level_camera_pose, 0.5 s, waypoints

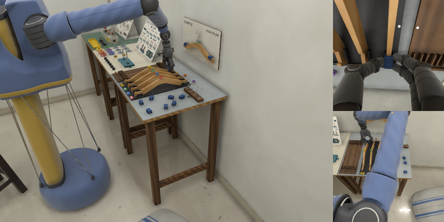R -3 777 1821, 10 99 5, -44 0 90, 18, tips 0 -21 176, 15 20 178, -15 20 178. Base. Camera 1651, -2 54 84, 100 4 0
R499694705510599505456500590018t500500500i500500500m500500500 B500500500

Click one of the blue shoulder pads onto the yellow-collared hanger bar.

R499697705500600501456499590003t500518492i500486494m500485495 B500501500
